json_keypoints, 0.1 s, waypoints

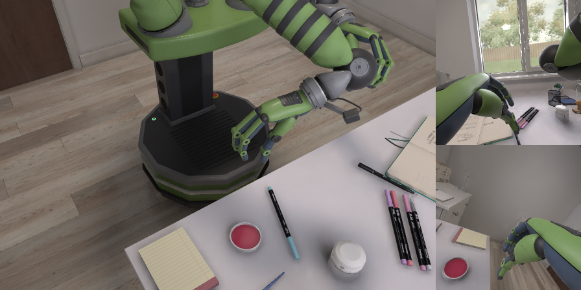R 722 -299 158, -10 -40 -91, -30 -86 41, 36, tips 15 15 147, 23 66 144, 6 66 144. L 704 14 202, 59 -36 -72, -81 -29 -51, 35, tips 15 -16 147, 23 -66 144, 6 -66 143. Camera 1124 -649 713, -59 38 -71, 54 84 0
{"right": {"points": [734.1, -250.6, 267.6, 730.3, -274.5, 146.8, 713.3, -322.6, 169.8], "thumb": [15.2, 15.0, 147.0], "index": [23.1, 66.0, 144.1], "middle": [6.1, 65.9, 143.6]}, "left": {"points": [634.2, 58.2, 289.3, 682.0, 6.4, 188.3, 726.8, 22.6, 216.3], "thumb": [15.2, -15.8, 146.6], "index": [23.4, -66.3, 143.8], "middle": [5.9, -65.7, 143.2]}}

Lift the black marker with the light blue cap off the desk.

{"right": {"points": [759.3, -247.7, 221.0, 760.0, -245.2, 97.8, 740.8, -296.6, 109.4], "thumb": [15.3, 14.9, 147.0], "index": [23.5, 66.2, 144.3], "middle": [6.0, 66.2, 143.7]}, "left": {"points": [670.2, 26.4, 288.4, 721.6, -5.3, 181.0, 765.3, -3.3, 215.9], "thumb": [15.3, -15.3, 146.5], "index": [23.5, -66.7, 143.8], "middle": [5.9, -66.0, 143.3]}}
